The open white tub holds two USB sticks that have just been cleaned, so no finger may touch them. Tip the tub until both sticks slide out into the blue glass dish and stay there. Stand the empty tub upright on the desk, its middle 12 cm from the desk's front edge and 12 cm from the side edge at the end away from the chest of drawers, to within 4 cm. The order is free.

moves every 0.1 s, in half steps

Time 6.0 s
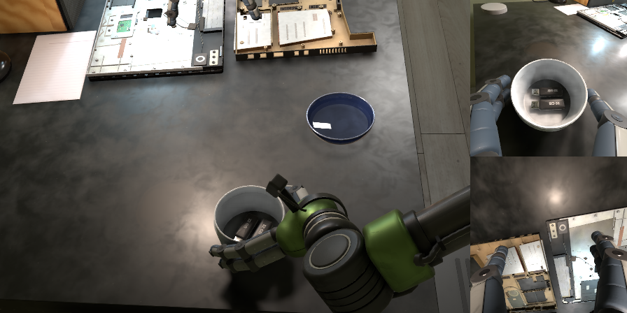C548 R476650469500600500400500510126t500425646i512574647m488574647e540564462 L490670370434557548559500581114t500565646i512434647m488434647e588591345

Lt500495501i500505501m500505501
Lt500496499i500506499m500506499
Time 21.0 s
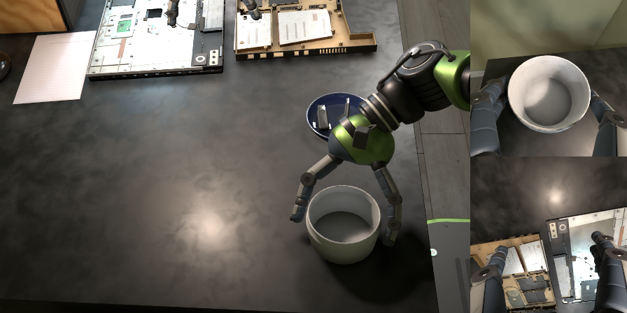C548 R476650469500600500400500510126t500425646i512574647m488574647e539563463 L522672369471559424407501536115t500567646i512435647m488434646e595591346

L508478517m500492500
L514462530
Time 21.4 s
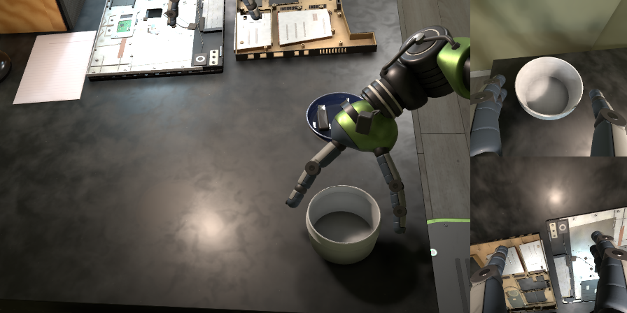C548 R476650469500600500400500510126t500425646i512574647m488574647e539563462 L523667373471559424407501536126t500575646i512426647m488426646e595591345

L525424562
L527422563
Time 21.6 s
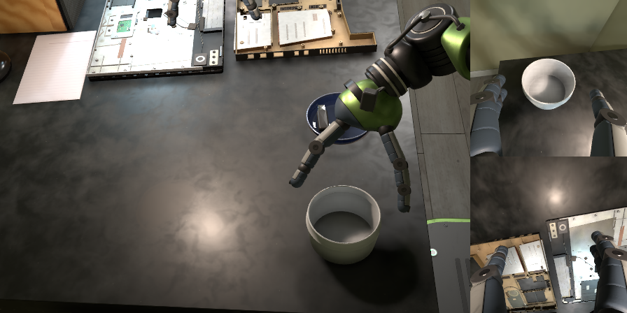C548 R476650469500600500400500510126t500425646i512574647m488574647e539563462 L525661378471559425407500536126t500575646i512426647m488426646e595591345

L524430557
L519446542
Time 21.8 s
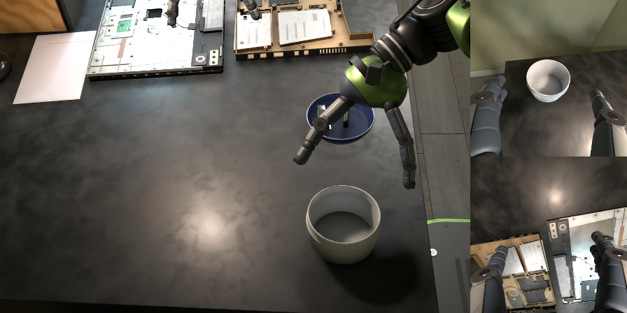C548 R476650469500600500400500510126t500425646i512574647m488574647e539563462 L527655383471559425407500536126t500575646i512426647m488426646e595591346

L514464527
hold
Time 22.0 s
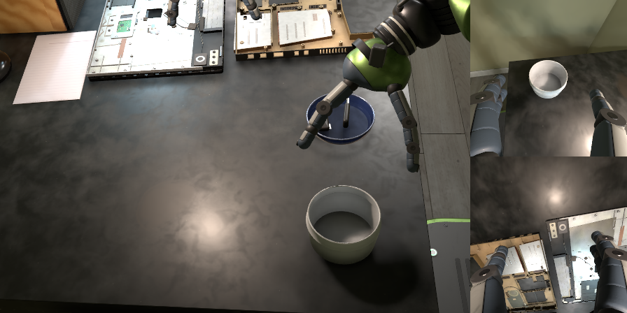C548 R476650469500600500400500510126t500425646i512574647m488574647e539563462 L528652386471559425407501536126t500575646i512426647m488426646e594591347

hold
hold
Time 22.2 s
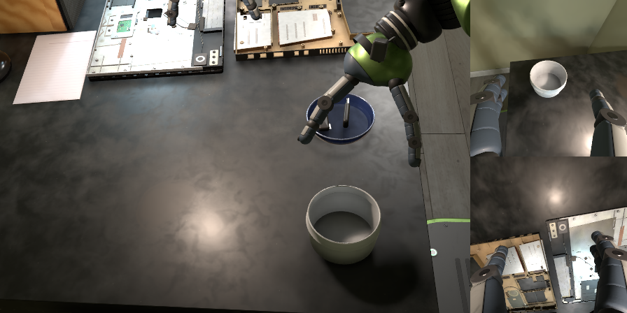C548 R476650469500600500400500510126t500425646i512574647m488574647e539563462 L529651387471559424407501536126t500575646i512426647m488426646e594591347

hold
hold
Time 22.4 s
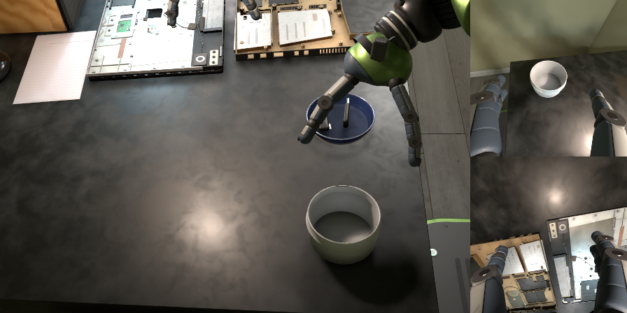C548 R476650469500600500400500510126t500425646i512574647m488574647e539563462 L529651387471559424407501536126t500575646i512426647m488426646e594591347

hold
hold
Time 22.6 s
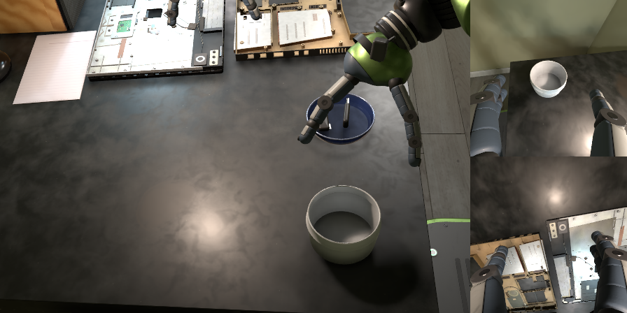C548 R476650469500600500400500510126t500425646i512574647m488574647e539563462 L529651387471559424407501536126t500575646i512426647m488426646e594591347

hold
hold
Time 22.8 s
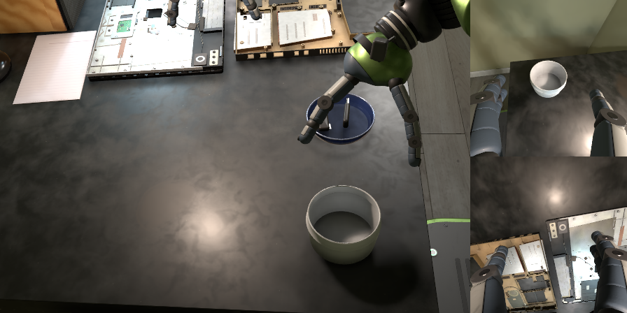C548 R476650469500600500400500510126t500425646i512574647m488574647e539563462 L529651387471559424407501536126t500575646i512426647m488426646e594591347

hold
hold
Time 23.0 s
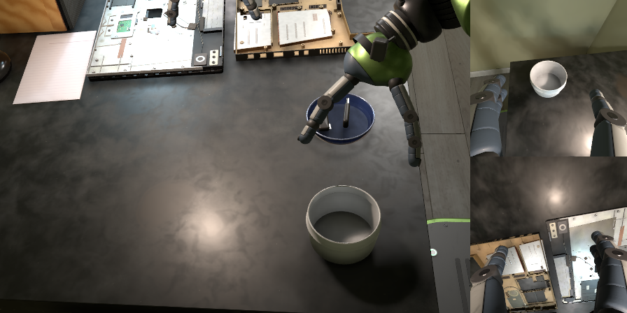C548 R476650469500600500400500510126t500425646i512574647m488574647e539563463 L529651387471559424407501536126t500575646i512426647m488426646e594591347

done
